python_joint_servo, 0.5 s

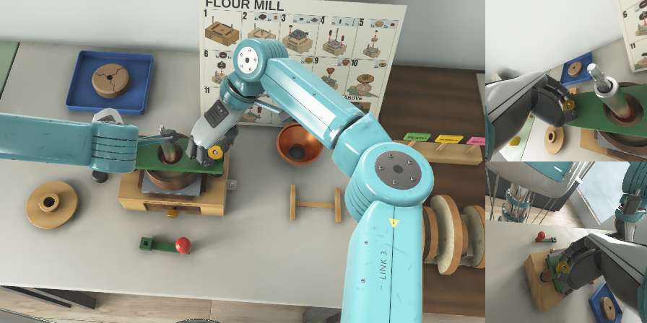R joints 84 18 -89 61 119 -80 -87, 479 -60 168, 0 -1 -100, -59 81 -1, 20, tips 16 30 123, 24 64 124, 6 65 124. L joints 95 23 -108 107 54 -94 124, 477 120 168, 0 0 -100, -81 -59 0, 21, tips 16 -30 124, 24 -66 125, 5 -66 124. Torso joints 408. Base. Camera 119 -123 918, 42 1 -91, 6 -100 2
right.servo_j([1.462, 0.307, -1.558, 1.069, 2.085, -1.404, -1.517])
right.gripper.move(0.020)
right.move_thumb(0.016, 0.030, 0.123)
right.move_index(0.024, 0.064, 0.124)
right.move_middle(0.006, 0.065, 0.124)
left.servo_j([1.650, 0.402, -1.878, 1.870, 0.949, -1.634, 2.170])
left.gripper.move(0.021)
left.move_thumb(0.016, -0.030, 0.124)
left.move_index(0.024, -0.066, 0.125)
left.move_middle(0.005, -0.066, 0.124)
torso.move(0.408)
base.move(0.000, 0.000, 0.000)

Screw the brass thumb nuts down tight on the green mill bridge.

right.servo_j([1.683, 0.563, -1.926, 1.637, 1.819, -0.628, -0.359])
right.gripper.move(0.007)
right.move_thumb(0.016, 0.046, 0.119)
right.move_index(0.022, 0.059, 0.123)
right.move_middle(0.006, 0.059, 0.122)
left.servo_j([1.750, 0.676, -2.015, 2.012, 0.807, -0.954, 1.381])
left.gripper.move(0.007)
left.move_thumb(0.017, -0.047, 0.118)
left.move_index(0.023, -0.058, 0.123)
left.move_middle(0.006, -0.059, 0.122)
